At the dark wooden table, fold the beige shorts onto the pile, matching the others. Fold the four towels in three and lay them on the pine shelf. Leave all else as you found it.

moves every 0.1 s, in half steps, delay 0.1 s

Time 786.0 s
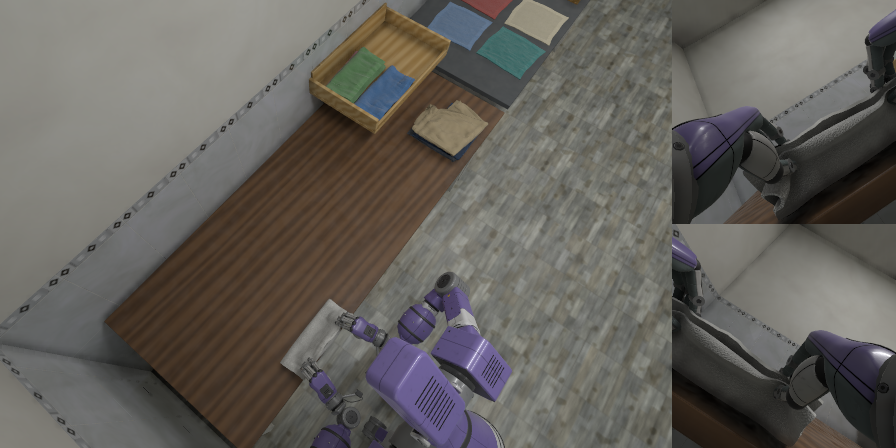C566 R509874320427557539450418527003t515537624i521554627m505555626r488550620e608842345 L481874284445557561538582458001t521462624i527444626m504447624r488448620e479844182

R478452517493500488500 L480450516488500491500i493519492
R478452517493500488500 L478450517487500490500r500501500
R478448517494500489500e486464521 L478450517491500492500e474464513
R476440518497500492500e482462522 L475442520493500495500i490517493r500501500
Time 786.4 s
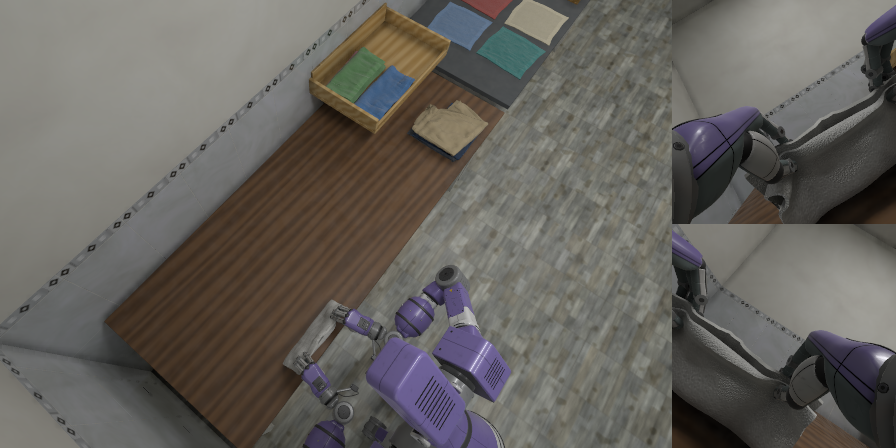C566 R504864324433566535442425531003t515537624i521554627m505555626r488550619e606835349 L476864287450566556544575451001t521462624i530446626m504447624r488449620e474837183

R473440521e484466518 L473438521
R473438521498500497500 L473436521499500498500t499470486i490517492r500501500
R473436521 L472438519499500498500i491518492m501507497
R474438523499500498500 L472440519r500501500
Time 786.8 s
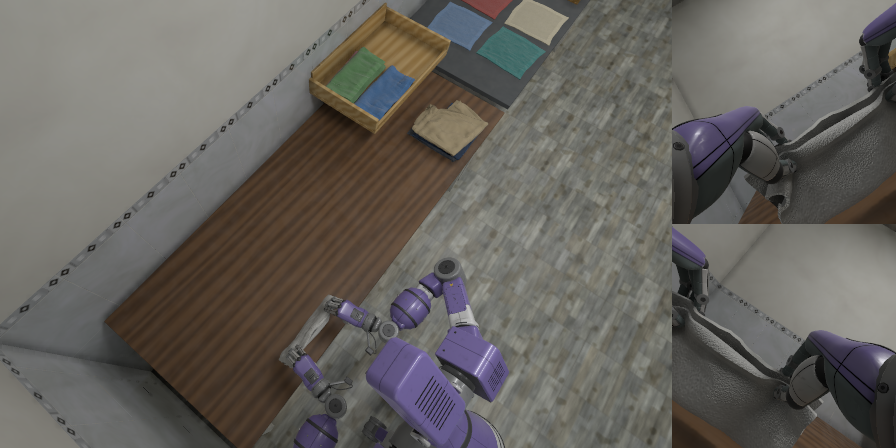C566 R498850328436569534439427532003t515537624i521554627m505555626r488550619e602828353 L471850292451569554546573449001t518461624i523443627m504448624r488450620e469830187

R473438524500500497500 L472436519499500498500t501471486i497522490
R474440523499500496500e480460513 L473438521498500497500i494521491r500501500e481460518
R474438523e480458513 L473438521e481456518
R473436524499500498500e482462509 L470436521497500500500i498523490m500507497r500501500
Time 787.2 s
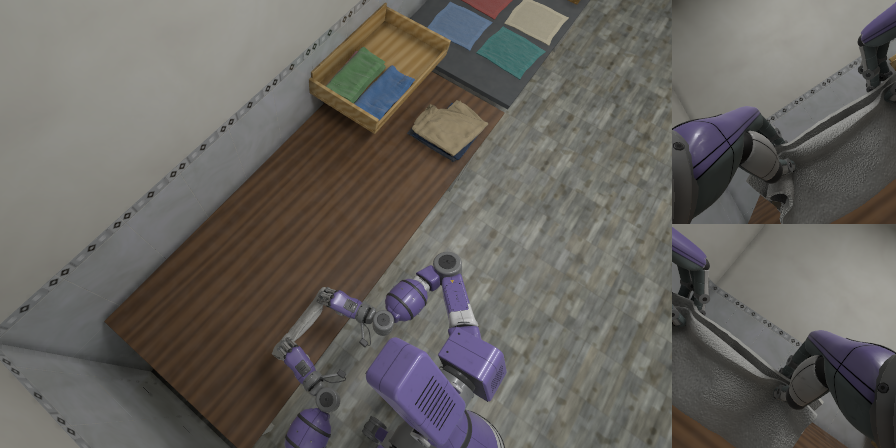C566 R492836333437570533438429533003t515537624i521554627m505555626r488549619e598820356 L465837297452570553547571448001t518461624i521442627m505448624r488451620e465822190

R474438523499500498500e482464506 L472438519496500498500
R474438523499502498500 L472436519r500501499
R476440518 L474440518
R480442516500500500500 L481442515
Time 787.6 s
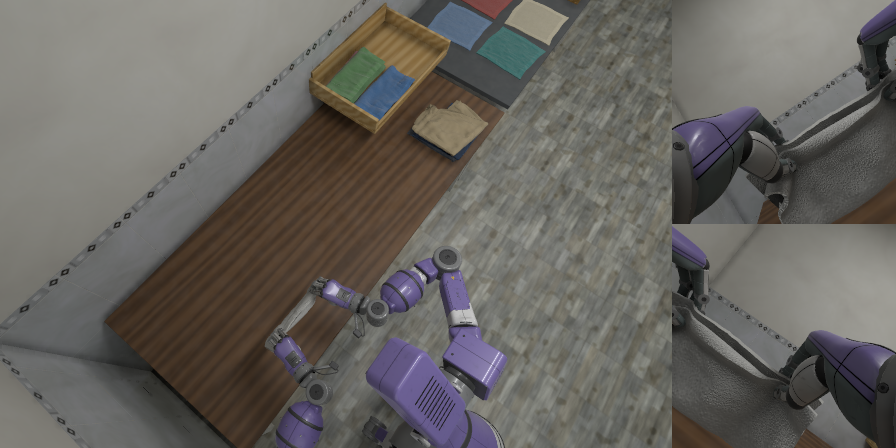C566 R487823337438572533437430534003t515537624i521554627m505555626r488549619e593812357 L459823301453572552548570447001t520461624i525443627m504447624r488452620e463814194

R484444512501500502500 L486444511501500502500
R486442511502500503500e491470505 L486442511504500502500
R487444513e490468503 L484444512
R487446513502500503500e491474502 L486444511502500503500
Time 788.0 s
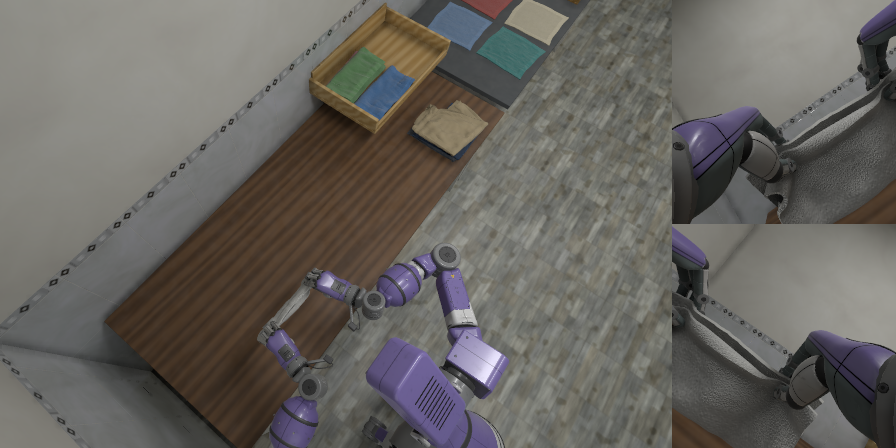C566 R483810340437571533438429533003t515537624i521554627m505555626r488549619e591806358 L455810304453571553547571448001t520461624i525443627m504447624r488452619e462809197

R489458509 L489456509
R495478504
hold
hold
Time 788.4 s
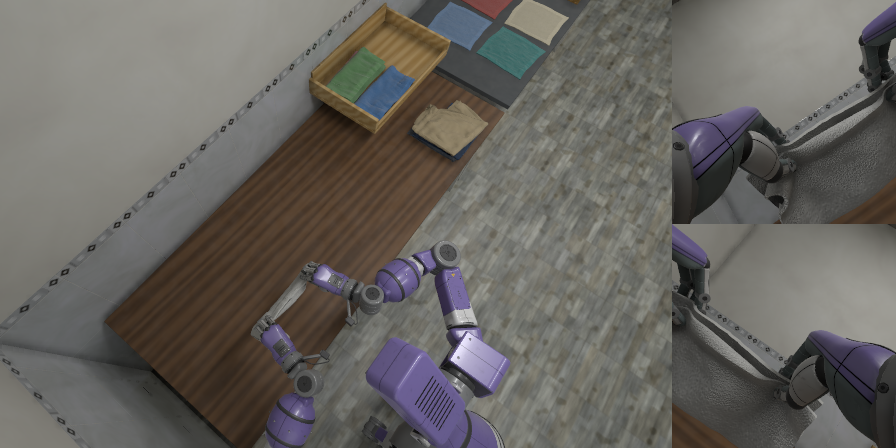C566 R481803342437570534438428532003t515537624i521554627m505555626r488550619e589803358 L453803306452570553547572448001t520461624i525443627m504447624r488452619e461806198

L500500500
hold
hold
hold
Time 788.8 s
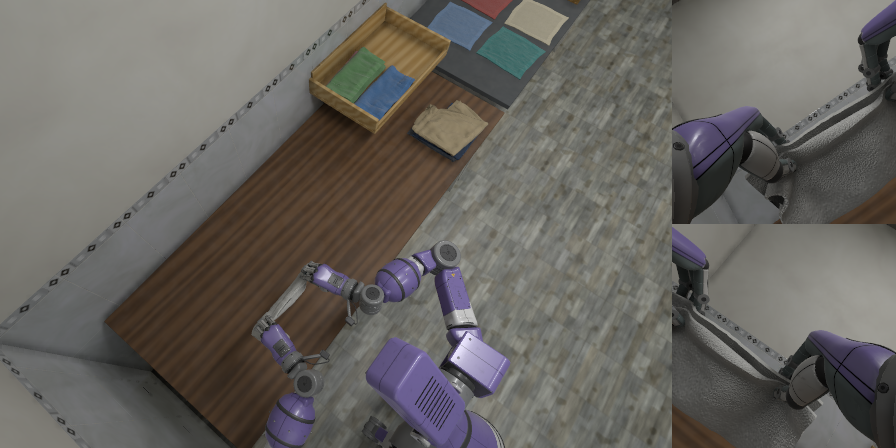C566 R481803342437570534438428532003t515537624i521554627m505555626r488549619e590804358 L453803306452570553546572448001t520461624i525443627m504447624r488452619e461806198

hold
hold
hold
hold
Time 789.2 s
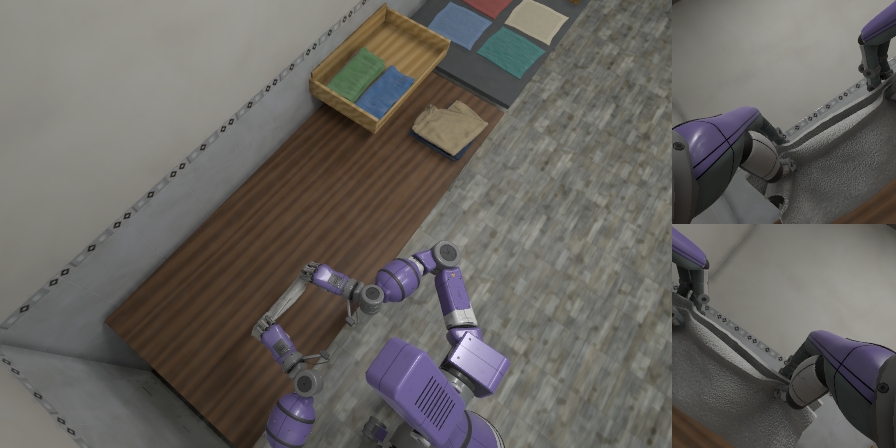C566 R481803342437570534438428532003t515537624i521554627m505555626r488549619e590804358 L453803306452570553546572448001t520461624i525443627m504447624r488452619e461806198

hold
hold
hold
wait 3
B501498500
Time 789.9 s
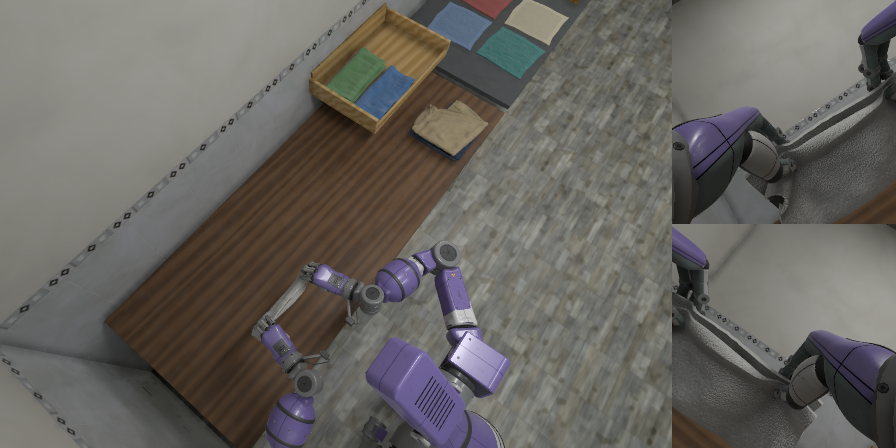C566 R481803342437570534438428532003t515537624i521554627m505555626r488549619e590804358 L453803306452570553546572448001t520461624i525443627m504447624r488452619e461806198

B501497500
B501495500
B501494500
B501492500
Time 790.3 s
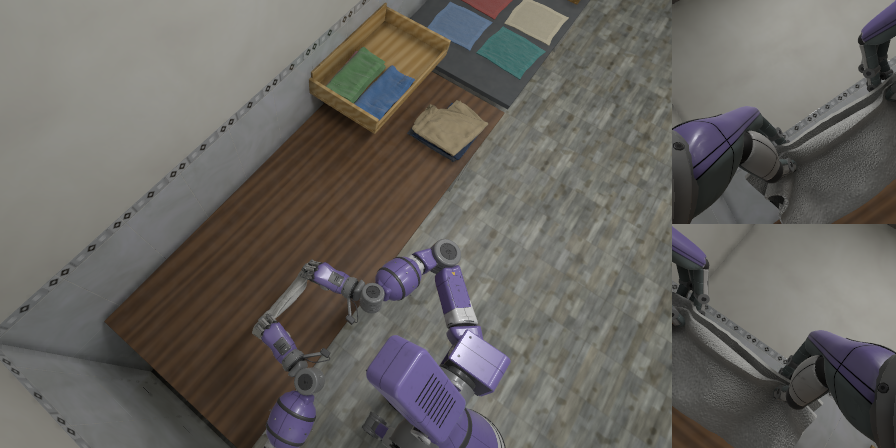C566 R482803343437570534438428532003t515537624i521554627m505555626r488549619e590804359 L454803307452570553547572448001t520461624i525443627m504447624r488452619e462806199

B501491500
B502490500
B502489500
B502487500
